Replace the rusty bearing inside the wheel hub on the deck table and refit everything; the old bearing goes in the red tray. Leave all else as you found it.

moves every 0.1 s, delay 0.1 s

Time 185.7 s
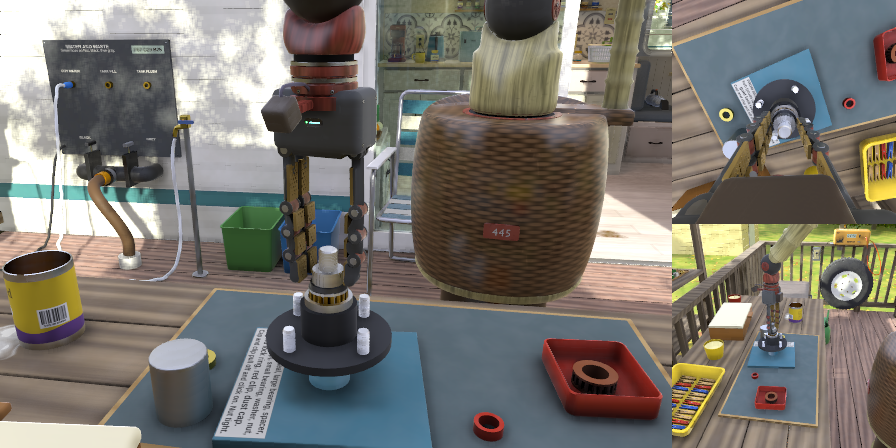C519 R498557382501600501593500462042e540417447

R501498501500455500500
R500498501500448500500
R501498501500447500500
R501499501500447500500
R501499501500447500500
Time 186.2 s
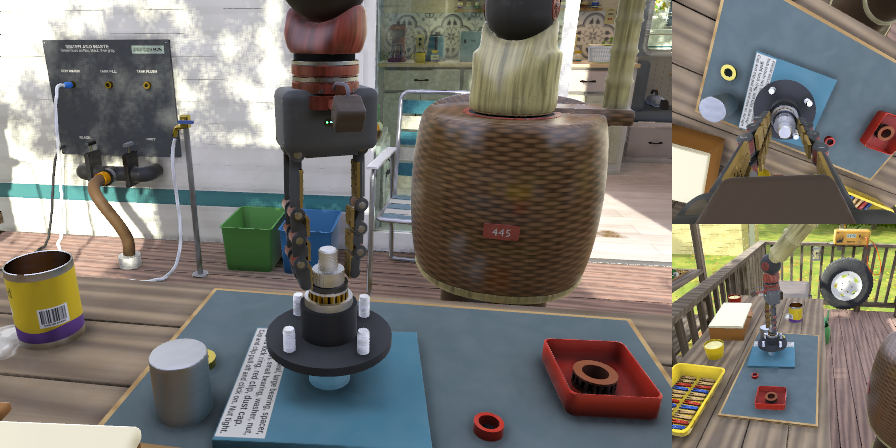C519 R498557382500600501592499538042e541417447

R501498501500447500500
R501498501500447500500
R501498501500447500500
R501498501500447500500
R500498501500447500500
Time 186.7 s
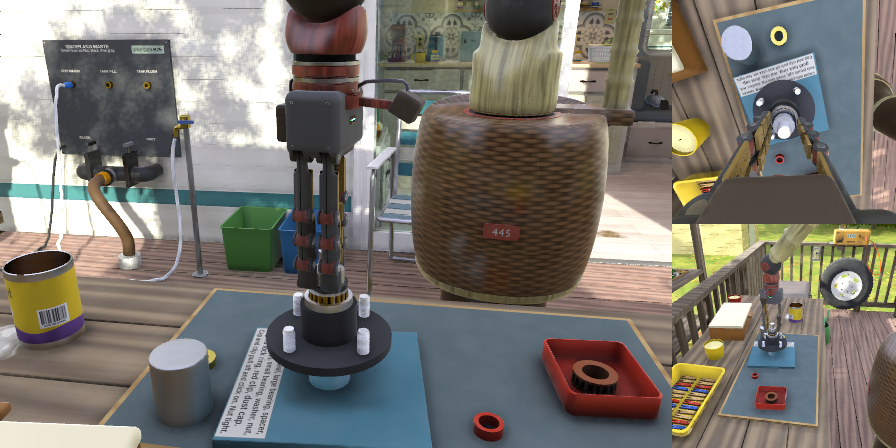C519 R498557382500600501522499598042e541417447

R500498501500447500500
R501499501500447500500
R501499501500446500500
R501498501500446500500
R500498500500447500500
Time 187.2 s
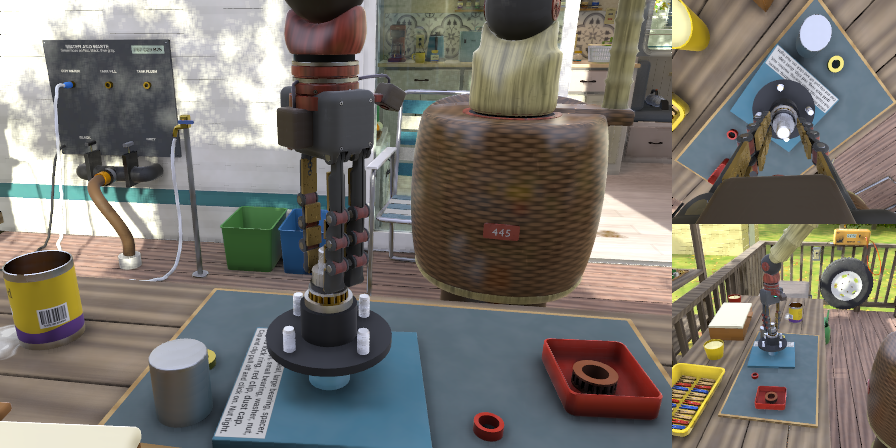C519 R498557382501600501432500573042e541417448

R500498500500447500500
R501498501500447500500
R501498501500447501500
R501498501500450501500
R501498501500468500500
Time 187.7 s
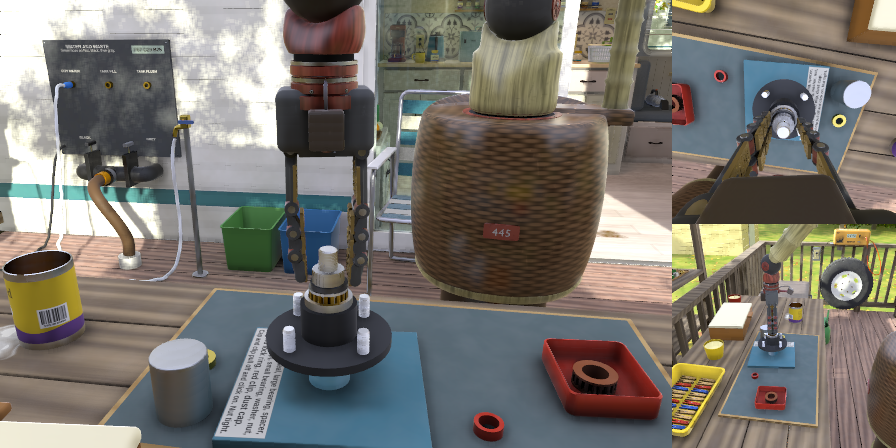C519 R498557382501600501401501486042e541417447

hold
hold
R501499501500500500480
hold
hold
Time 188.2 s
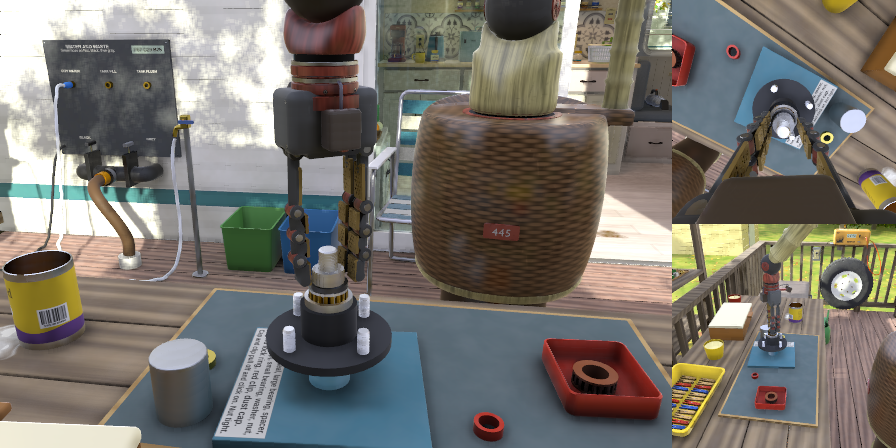C519 R498557382501600501409501458042e541417447

hold
hold
hold
Re498499495
hold
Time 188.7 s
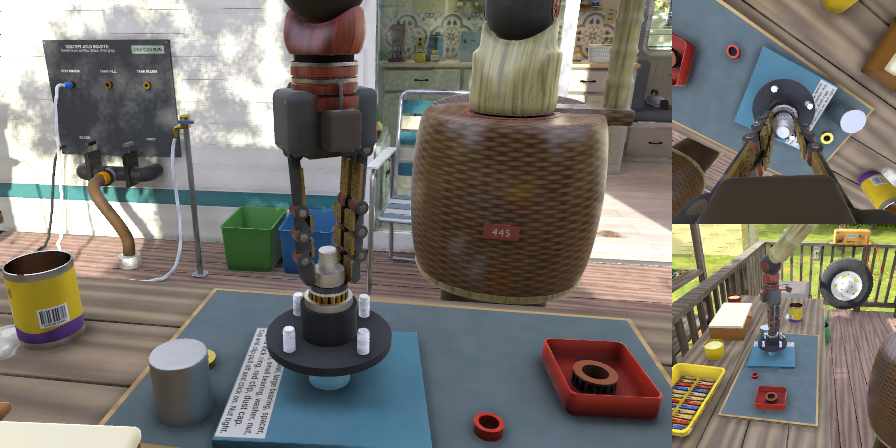C519 R498557382501600501409501458032e540417447

R501498501500502500500
R501499501500509500500
R501500501500519500500
R501500501500535500500
R501500501500549500500
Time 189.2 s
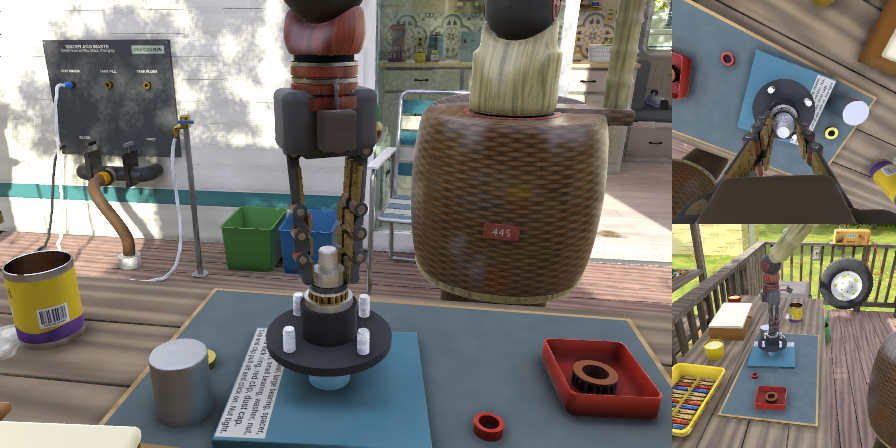C519 R498557382501600501403501475032e540417447

R501500500500557500500
R500499499499559501500
R500499499499560501500
R501499501500560500500
R500499500500560501500
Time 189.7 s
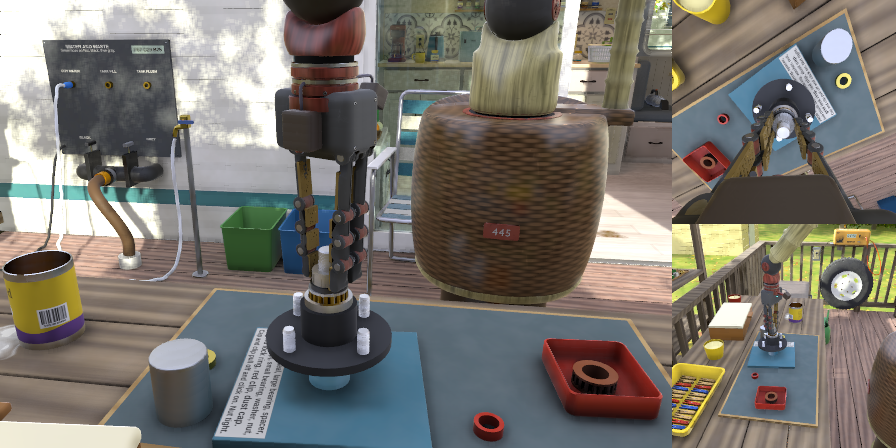C519 R498557383501600501425500567032e540417447

R499499499500560501500
R499499500500560500500
R500499500499560500500
R499499500499560501500
R498498501500560501500
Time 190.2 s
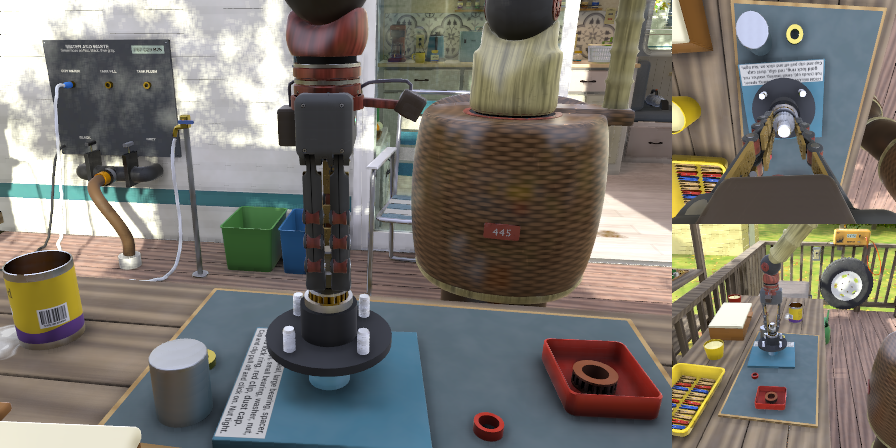C519 R498557382501600501519499598032e540417447

R500499501500560500500
R500499500499558500500
R499499502499549501500
R499498503500539501500
R499498502500533500500
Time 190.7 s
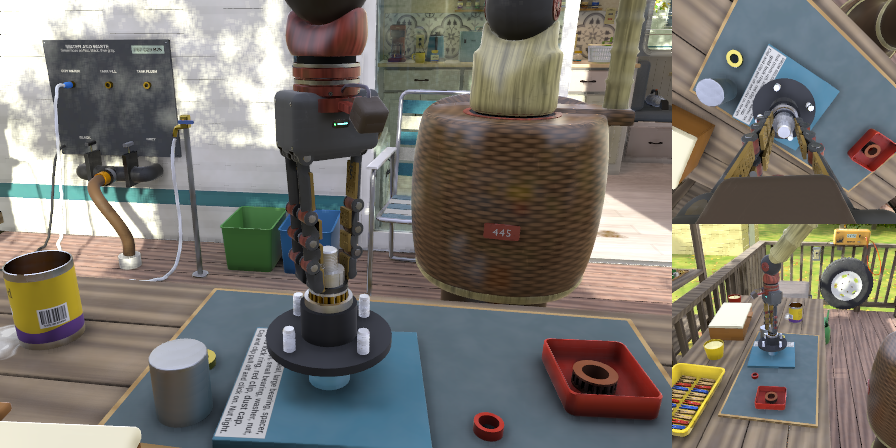C519 R498557382501600500590499544033e540417447

R500498500500529500500
R499498501500520500500
hold
hold
hold
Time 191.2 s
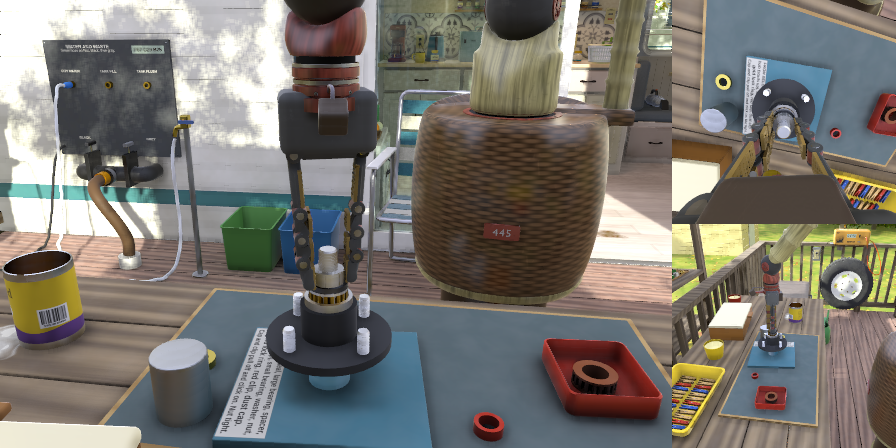C519 R498557382501600500599499512031e540417447

R499499502500510501500
R499499502500518501500
R499499502501525500500
R500499503501528500500
R500499503500529500500
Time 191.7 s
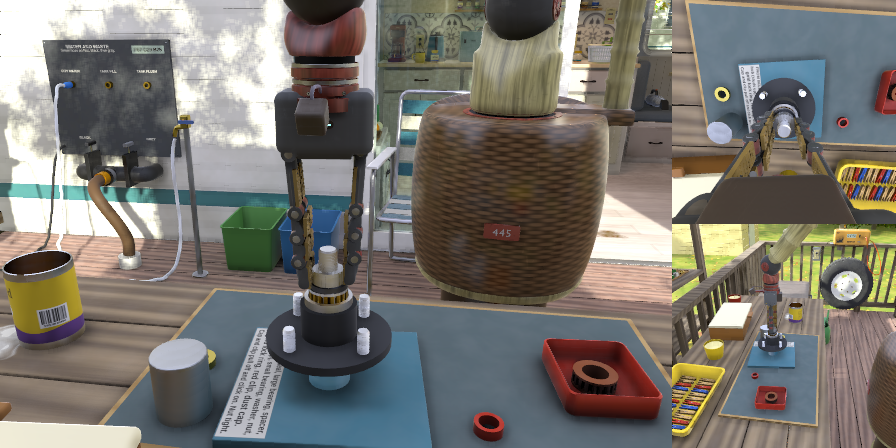C519 R498557382501600500599499487032e540417447

R500499503500527500500
R500499501500518500500
hold
hold
R499498501500494500500
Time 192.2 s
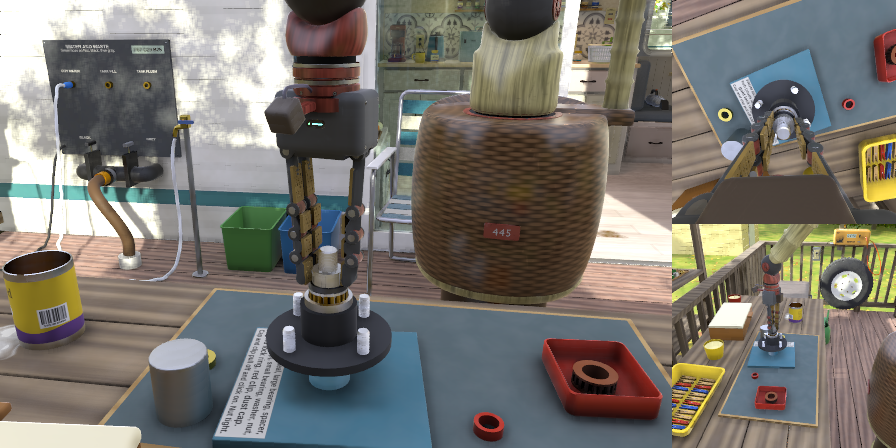C519 R498557382501600500592499460031e540417447

R499498501500484500500
R499498501500466501500
R499498501500452501500
R499498500500445500500
R499498500500444501500
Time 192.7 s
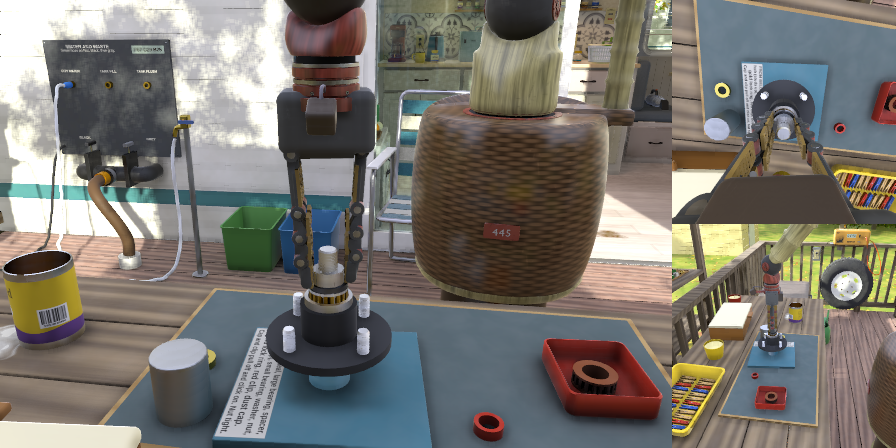C519 R498557382501600500599499510031e540417447

R499498500500444501500
R500498500500444500500
R500498500500444501500
R500498500499448501500
R500498500499467500500
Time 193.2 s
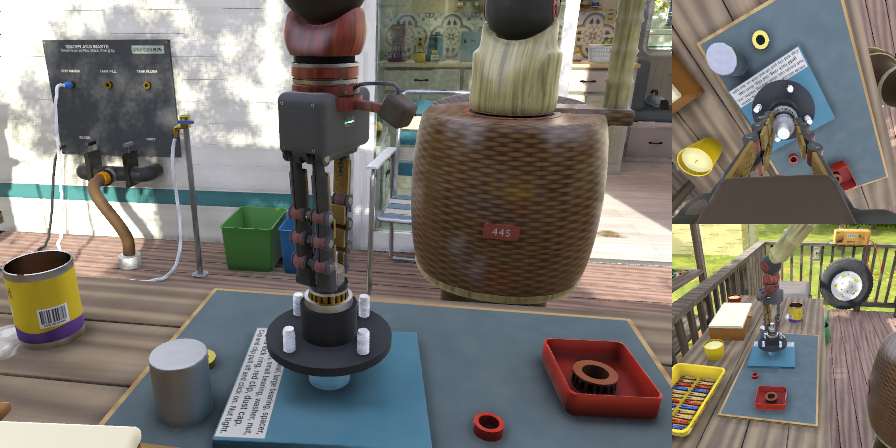C519 R498557382501600501554499584031e540417447

R500498500500487500500
hold
hold
R501498500499500500510
R501497500
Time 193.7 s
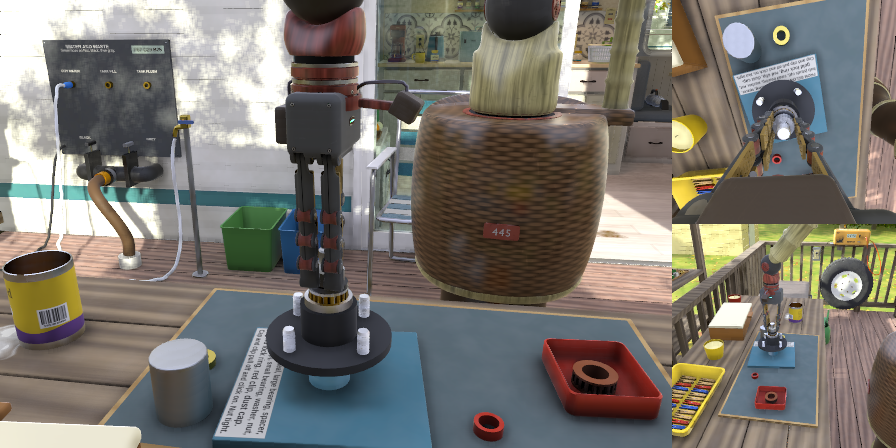C519 R498557382501600501527499596031e540417447

hold
hold
hold
R501497501
hold
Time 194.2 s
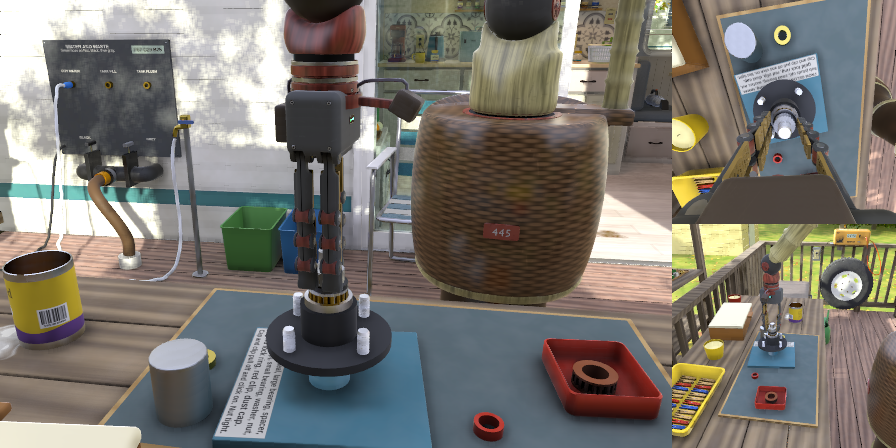C519 R498557382501600500527499596041e540417447

R501498501500499500500
R501499501500492500500
R501499501500482500500
R501498501500468501500
R500498501500457501500
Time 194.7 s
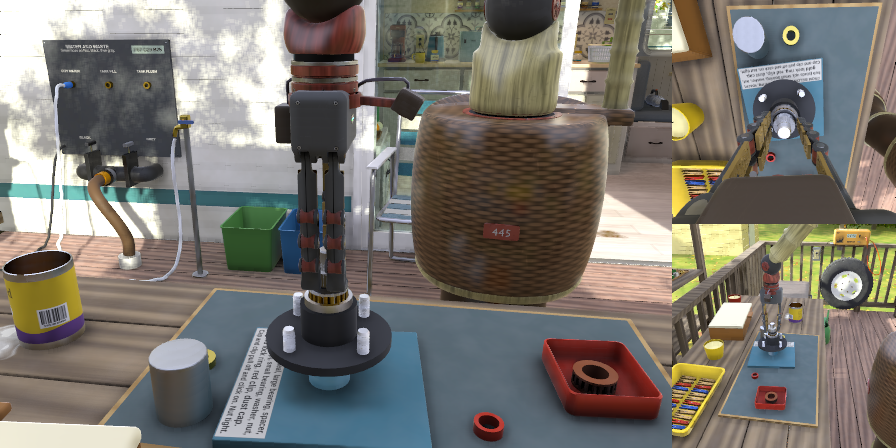C519 R498557382501600500509499600041e540417447

R501498501500451500500
R501499501500450500500
R501499501500449500500
R501498501500449500500
R500498501500450500500
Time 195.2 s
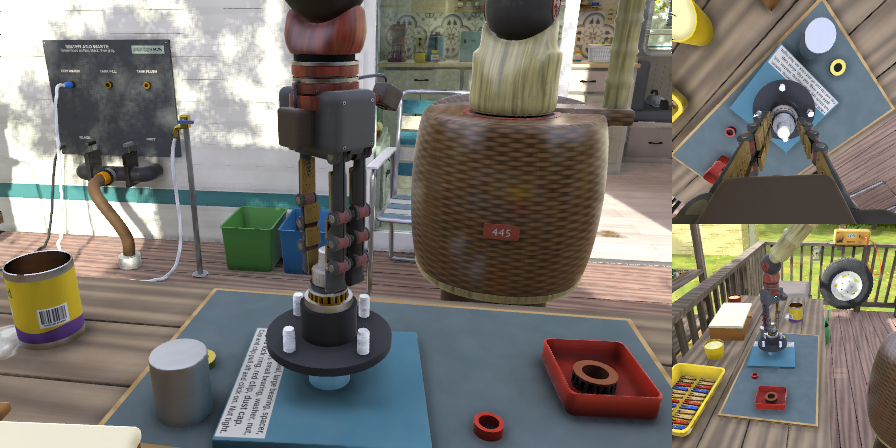C519 R498557382501600501428500570041e541417447

R500498501500450500500
R501498501500449500500
R501498501500449501500
R501498501500450501500
R501498501500450500500
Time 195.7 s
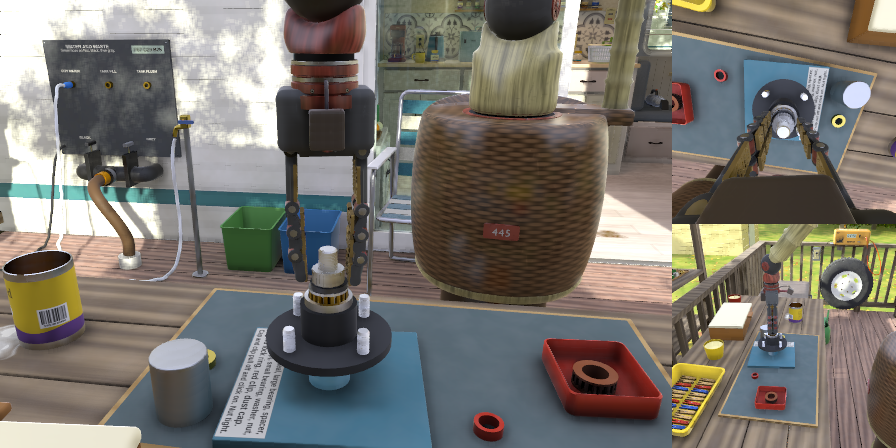C519 R498557382500600501401500486041e541417448

R501498500500449500500
R501499500500453500500
R501499501500470500500
R501498501500488500500
hold
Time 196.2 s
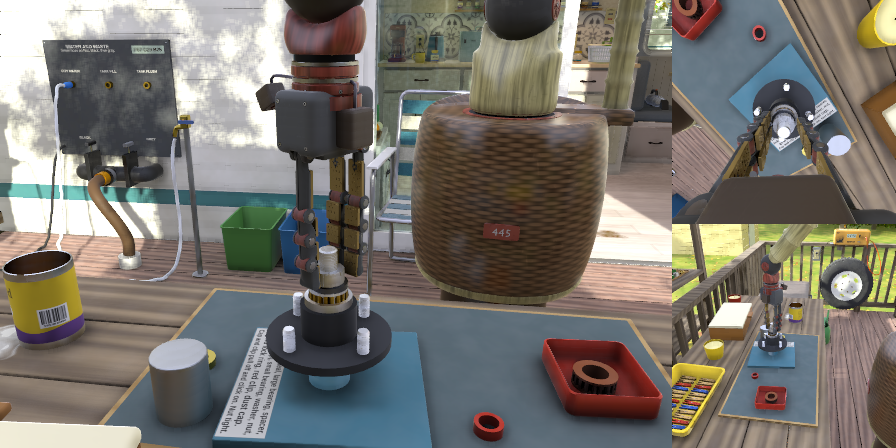C519 R498557382501600501436501424041e541417447

R501498501500500500479
hold
hold
hold
hold
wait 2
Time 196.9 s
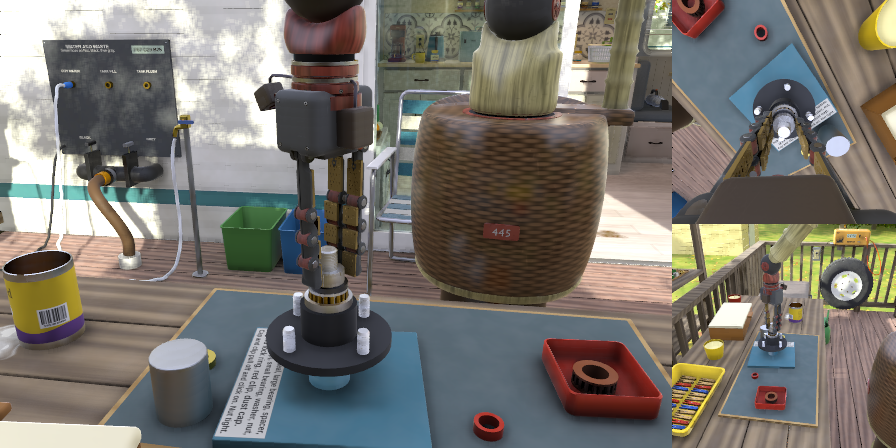C519 R498557382501600501436501423033e540417447

hold
hold
hold
R500498501499502500500
R500499501499509500500
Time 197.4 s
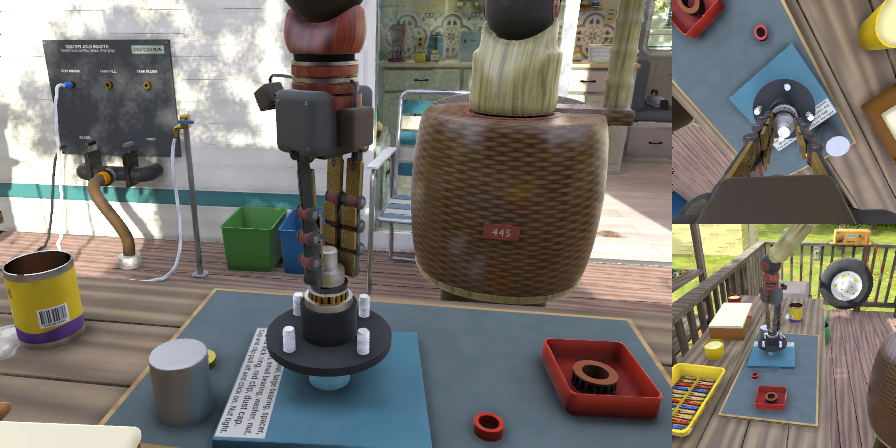C519 R498557382501600501436501423031e540417447

R500500501500518500500
R501500501500533501500
R501500501500546501500
R500500500500552500500
R500500501499553500500
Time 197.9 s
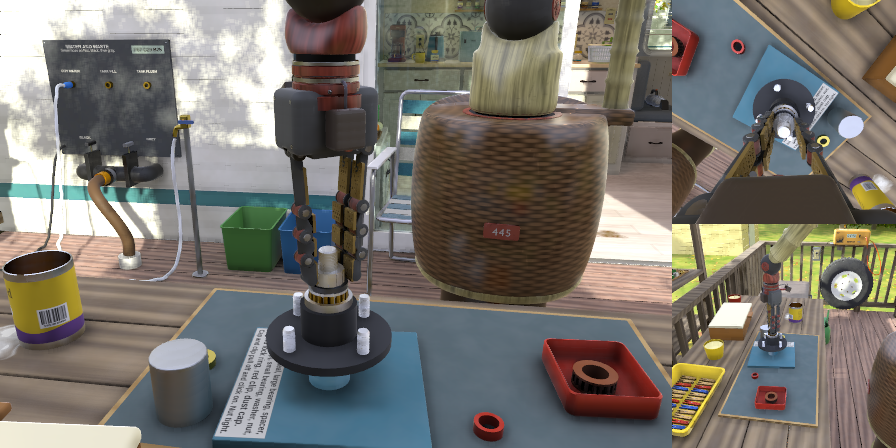C519 R498557382500600501413501450031e541417447

R500500501499554500500
R500499500500554500500
R500499500500554500500
R500499501500553500500
R500499501499554501500
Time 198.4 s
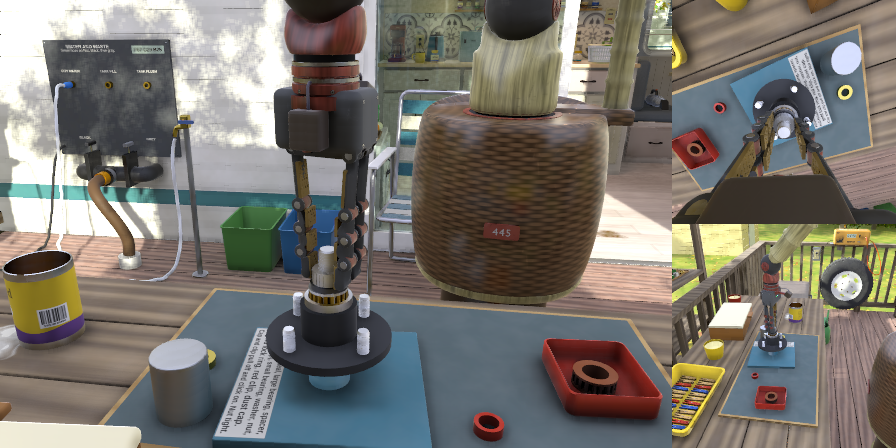C519 R498557382501600501414500552031e540417447

R500499501500554501500
R500499501500555500500
R501499501499556499500
R500499500499556500500
R499499500500556501500
